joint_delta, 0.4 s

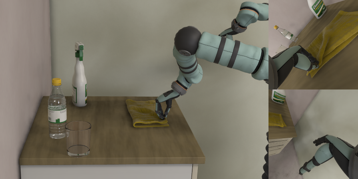R joints 113 40 -75 98 -139 105 -129, 504 11 246, 0 0 -100, 100 0 0, 81, tips 13 -10 103, 18 89 104, 3 90 105. L joints 103 70 -118 111 89 -90 160, 489 347 25, 0 0 -100, -45 -89 0, 0, tips 11 -32 105, 18 -39 104, 4 -40 105. Torso joints 256. Camera -690 1369 627, 76 -57 -30, -59 -81 3

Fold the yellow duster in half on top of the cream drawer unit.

L500499501501502500501500t505471485i498514492m500506495
